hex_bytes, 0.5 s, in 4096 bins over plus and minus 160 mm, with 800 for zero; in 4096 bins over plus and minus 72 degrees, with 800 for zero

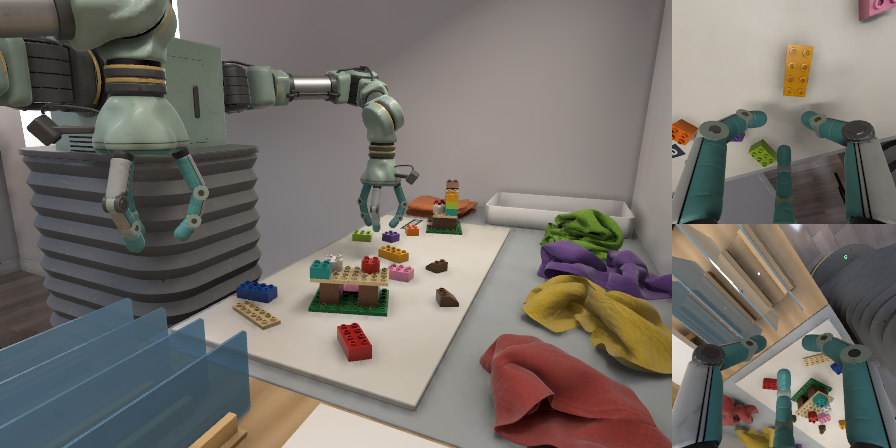R -212 127 478, 0 100 0, 13 0 99, 47, tips 0 -31 146, 28 16 146, -27 16 147. L 101 237 972, -1 100 0, -30 0 -95, 46, tips 0 31 147, 27 -15 147, -28 -16 147. Base. Camera 317, 0 24 97, 100 0 0

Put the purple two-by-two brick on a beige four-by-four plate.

7FF8047FF800800800AB180080080080080080080080080080547B8EF7FF80AA72AB2800800800800800800800800800800800800
